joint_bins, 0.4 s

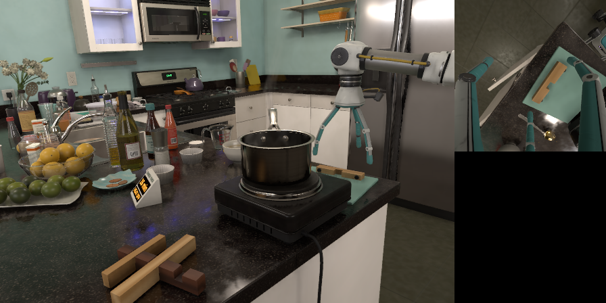R joints 71 50 -60 69 73 -99 -86, 650 -494 64, 0 0 -100, -18 98 0, 175, tips 0 -96 199, 84 48 200, -83 48 200. Torso joints 406. Base. Camera 100 392 371, 76 -58 -28, -62 -79 -5

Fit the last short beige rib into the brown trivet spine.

122 129 128 133 127 132 132 255 128 128 128 128 128 128 128 128 128 128 128 128 128
